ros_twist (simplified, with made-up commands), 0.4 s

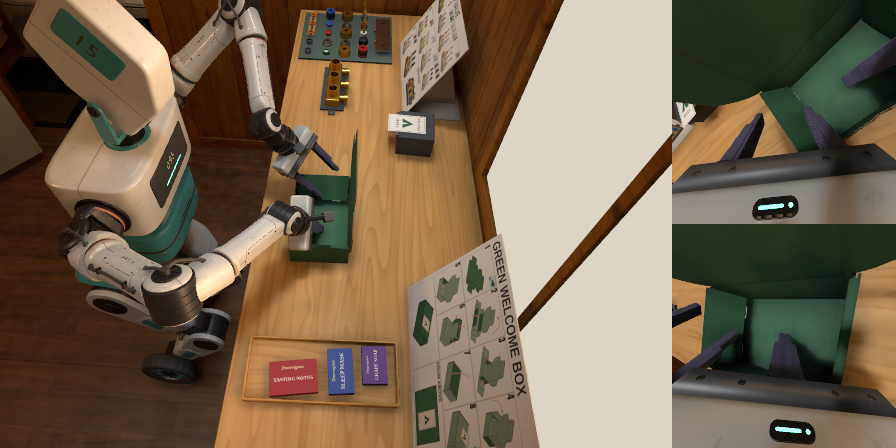R 496 -1 19, 23 51 -83, 6 -86 -51, 0. L 500 130 69, 55 11 -83, -40 -83 -38, 76. Base. Camera 595 -702 1029, -4 58 -81, 99 11 2

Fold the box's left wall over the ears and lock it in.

right_twist: {linear: {x: 0.000, y: 0.000, z: 0.000}, angular: {x: 0.00, y: 0.00, z: 0.00}}
right_gripper: {position: 0.000}
left_twist: {linear: {x: 0.013, y: -0.015, z: 0.015}, angular: {x: 0.55, y: -0.09, z: -0.49}}
left_gripper: {position: 0.075}
cmd_vel: {linear: {x: 0.000, y: 0.000}, angular: {z: 0.000}}
